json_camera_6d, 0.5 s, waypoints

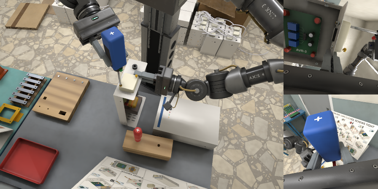R -69 -99 495, 53 85 6, -80 52 -31, 42. L -16 -70 662, -96 -25 14, 0 -51 -86, 3. Base. Camera 794, 0 -51 -86
{"right": {"position": [-0.069, -0.099, 0.495], "rotation": [0.291, -0.116, -0.950, -0.799, 0.516, -0.308], "gripper": 0.042}, "left": {"position": [-0.016, -0.070, 0.662], "rotation": [-0.290, 0.824, -0.486, 0.003, -0.507, -0.862], "gripper": 0.003}, "base": [0.000, 0.000, 0.000]}

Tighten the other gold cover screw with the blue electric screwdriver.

{"right": {"position": [-0.068, -0.101, 0.491], "rotation": [0.313, -0.139, -0.940, -0.751, 0.569, -0.334], "gripper": 0.032}, "left": {"position": [-0.016, -0.071, 0.661], "rotation": [-0.285, 0.825, -0.487, 0.003, -0.508, -0.862], "gripper": 0.000}, "base": [0.000, 0.000, 0.000]}
